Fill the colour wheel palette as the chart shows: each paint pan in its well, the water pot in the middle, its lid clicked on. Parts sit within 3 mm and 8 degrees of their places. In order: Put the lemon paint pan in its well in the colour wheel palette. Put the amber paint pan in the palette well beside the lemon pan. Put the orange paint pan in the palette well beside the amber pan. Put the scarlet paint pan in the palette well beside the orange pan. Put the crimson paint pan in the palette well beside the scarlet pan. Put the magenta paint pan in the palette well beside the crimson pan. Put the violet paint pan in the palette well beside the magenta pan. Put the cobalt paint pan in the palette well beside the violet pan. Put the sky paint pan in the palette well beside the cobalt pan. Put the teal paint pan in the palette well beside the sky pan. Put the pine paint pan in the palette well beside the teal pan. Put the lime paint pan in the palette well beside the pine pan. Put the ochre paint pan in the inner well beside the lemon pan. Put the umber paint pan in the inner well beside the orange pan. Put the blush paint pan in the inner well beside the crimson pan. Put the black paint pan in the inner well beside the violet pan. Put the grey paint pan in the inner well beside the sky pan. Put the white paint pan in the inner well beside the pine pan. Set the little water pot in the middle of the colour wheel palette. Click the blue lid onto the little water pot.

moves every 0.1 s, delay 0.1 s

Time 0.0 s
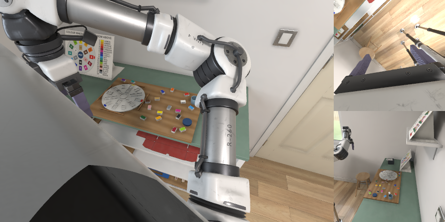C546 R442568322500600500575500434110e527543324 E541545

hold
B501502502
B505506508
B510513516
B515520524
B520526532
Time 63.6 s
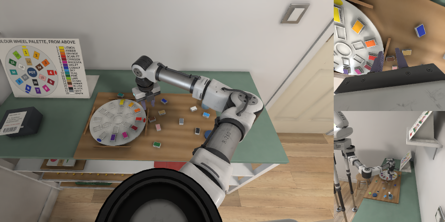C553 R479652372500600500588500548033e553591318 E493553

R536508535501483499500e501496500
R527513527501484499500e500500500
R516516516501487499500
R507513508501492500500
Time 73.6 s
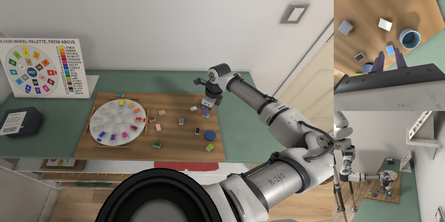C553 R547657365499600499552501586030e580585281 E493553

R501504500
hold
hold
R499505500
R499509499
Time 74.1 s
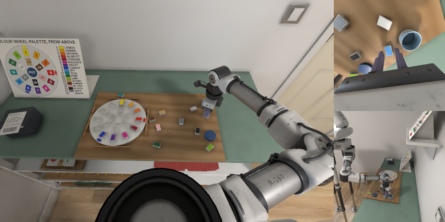C553 R548659365500600500548500588030e581586281 E493553

R499511499
R500508500500499500500
R501505501
hold
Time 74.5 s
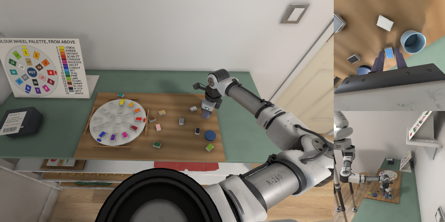C553 R547662365500600500548500588030e580588281 E493553

R500500500
R499500499500500500470
hold
R500500500
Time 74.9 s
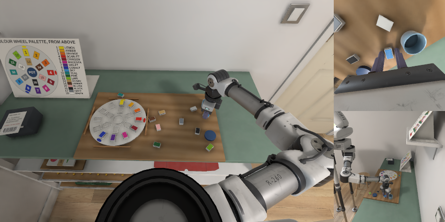C553 R547663365500600500547500588030e580588281 E493553

hold
hold
hold
R500499500
R500493500
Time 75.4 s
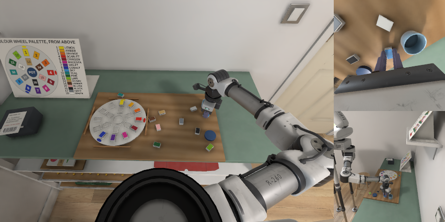C553 R547663365500600500547500588018e580588281 E493553

R498485500
R490476498500498500500e501485502
R480472496500495500500
R464476494500492500500
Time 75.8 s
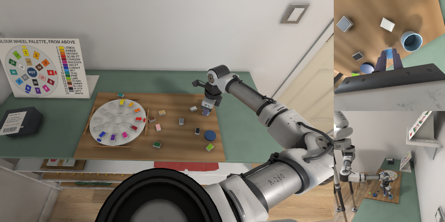C553 R545656364500600500546500589018e580586281 E493553

R452485493500490500500
R444494492499489500500e491496521
R443498492499488501500e488498525
R444500492500488501500e487499525
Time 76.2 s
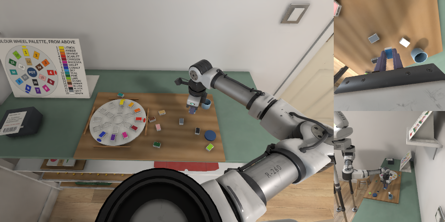C553 R526650362501600500533500594018e579582286 E493553

R444500491500489501500
R444500491500489500500
R443501491500488500500
R443500492500488500500e477501532
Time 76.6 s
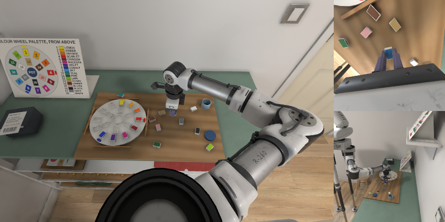C553 R503650358500600500517500599018e573583297 E493553

R444500492500489501500e473500533
R444500492500489500500
R444501491500488500500
R444500491500488500500
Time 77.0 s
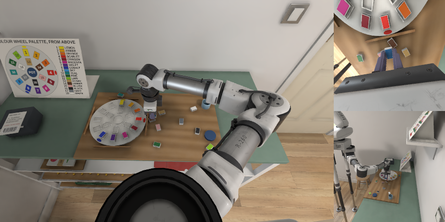C553 R480650355500600500501500600018e562583311 E493553

R444499492500489501500e463502530
R444499492500489501500e460500529
R444500492500488500500e456500528
R444500492500488500500e452502526
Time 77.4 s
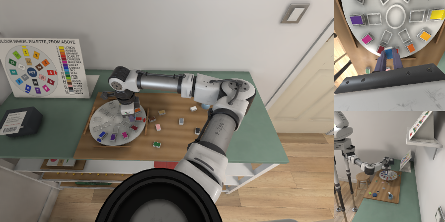C553 R457650351500600500484500599018e546584324 E493553

R444500492500488500500e451502523
R444500492500489501500e452503519
R445502492500489501500e451503516
R449505492500489501500e454504512
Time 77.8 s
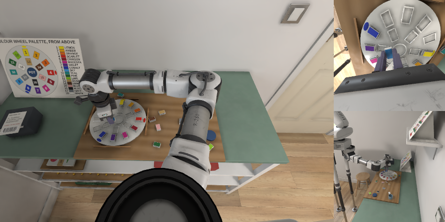C553 R434650348500600500468500595018e527585333 E493553

R456509493501489500500e457503509
R470512496501491500500
R483513498500493500500
R494509499500496501500
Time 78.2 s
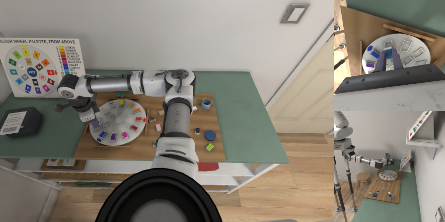C553 R419654346501600500455500590018e510586337 E493553

hold
hold
hold
R501504500
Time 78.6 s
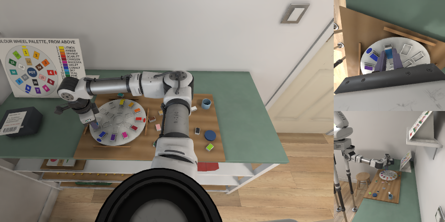C553 R417656345500600500453500588018e508588337 E493553

R501509500
R501511500
R500509500
R500507501
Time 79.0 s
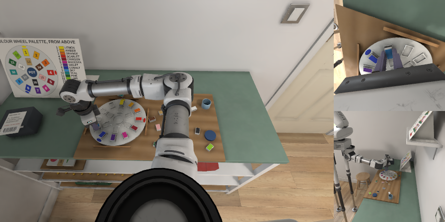C553 R418659345500600500453500588018e508589337 E493553

R500505501
R500503501
hold
hold
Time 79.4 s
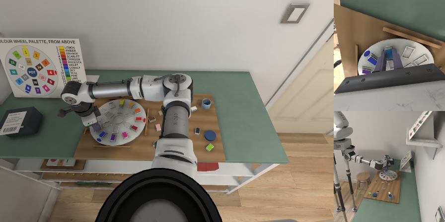C553 R418661345500600500453500588018e508591337 E493553

R500501501500500500515
hold
hold
hold
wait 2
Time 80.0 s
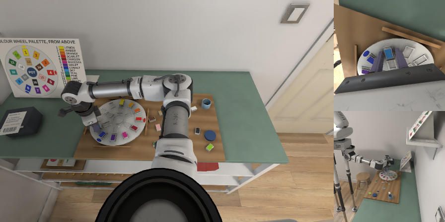C553 R418661346500600500453500588033e508591337 E493553

R500498499
R500493500
R501487502
R504482511500505500500
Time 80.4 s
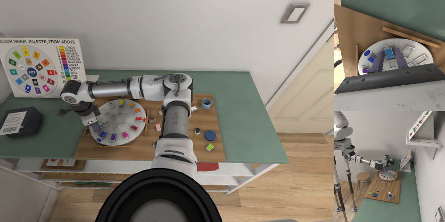C553 R418659346500600500453500588033e508590337 E493553

R507480522500510500500e505488501
R511484534500515500500e505488501
R514491542500518500500
R516496547500521500500
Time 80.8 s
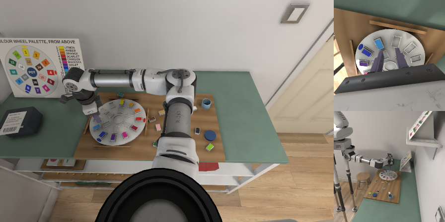C553 R421652356500600500467500594033e510586337 E493553

R517499548500521500500
R517500548500521500500e499500500
R516500548500521500500e495497501
R516500548501521500500e493498501
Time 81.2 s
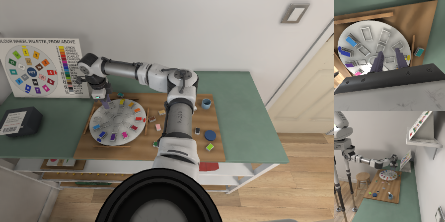C553 R428652375500600499497501600033e511587337 E493553

R516503546501520500500e489501502
R515507542500520500500e486503502
R512511536500520500500e484504502
R508514524501517500500
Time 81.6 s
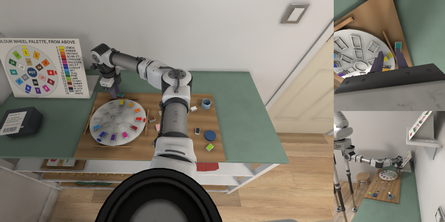C553 R434654393500600499525501597033e507586338 E493553

R503514512501513500500
R501510504501508500500
hold
hold
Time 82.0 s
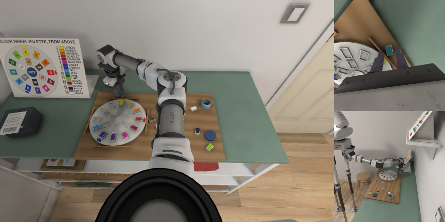C553 R436658398500600500541500591033e503589338 E493553

hold
R500504500
R499508500
R499510500
R499508500
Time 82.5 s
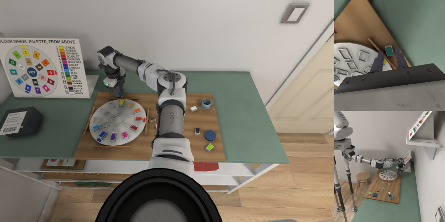C553 R435660398500600500541500591033e503590338 E493553

R500505500
hold
hold
R500500500500499500467
hold
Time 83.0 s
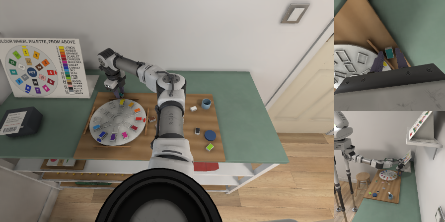C553 R435662398500600500541500591033e503591338 E493553

hold
hold
hold
hold
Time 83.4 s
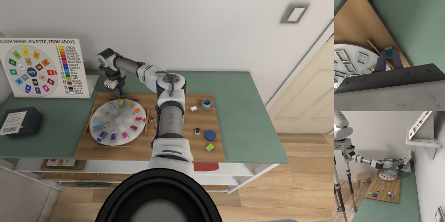C553 R435662398500600500540500592018e503591338 E493553

R500497500
R500490500
R498481496500499500500
R494474489500497500500
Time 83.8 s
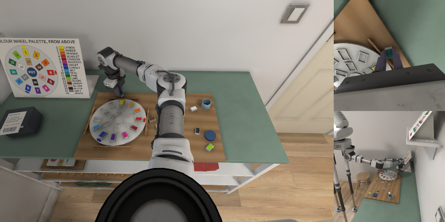C553 R435659398500600500540500592018e503590338 E493553

R489474478500495500500e507486502
R483479467499492500500e507487501
R478488458499490500500e506492500
R476495454499489500500
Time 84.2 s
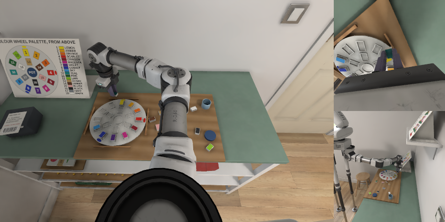C553 R430650388500600500532500595018e506585338 E493553

R476500454500489500500
R476501454500489500500
R477504456499489500500e492501501
R479507461499489500500
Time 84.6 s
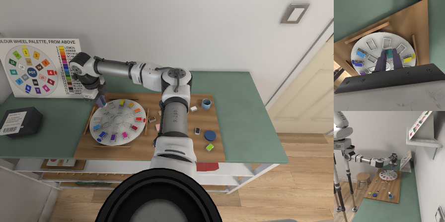C553 R420650369500600501517499599018e506586338 E493553

R484511470500491500500
R490513481500493500500
R496511491500495500500
hold
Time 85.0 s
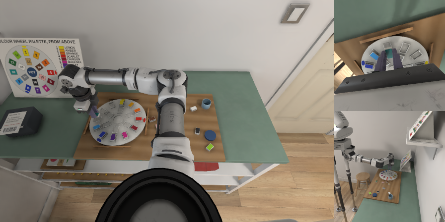C553 R415654358500600500505500600018e503587338 E493553

hold
hold
R499505500
R499510500
R499512500
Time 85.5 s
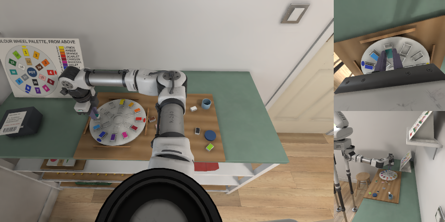C553 R414655358500600500503500600018e503588338 E493553

R499510501
R500507500
R500505499
R500504499
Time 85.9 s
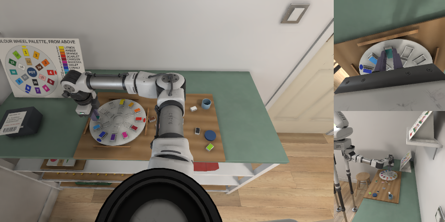C553 R414659358500600500503500600018e503591338 E493553

R500502500
hold
hold
R500501500500500500515
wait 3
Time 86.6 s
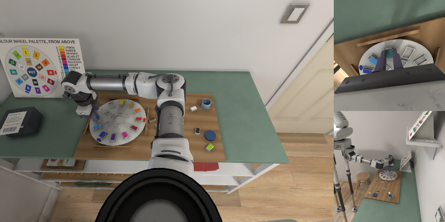C553 R414660358500600500503500600018e503591338 E493553

hold
hold
R501496500
R501489499
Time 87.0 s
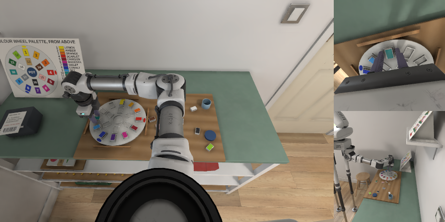C553 R414660358500600500503500600033e503591337 E493553

R509483496500501500500
R522480490500502500500e525488499
R537484484500503500500e539490496
R548490479499504500500e548492492
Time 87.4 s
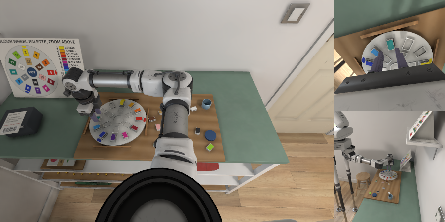C553 R420653355500600501505499600033e508589337 E493553

R554497476499505500500
R556499476499505500500
R556500475500505499500
R556500475500505499500e553497475
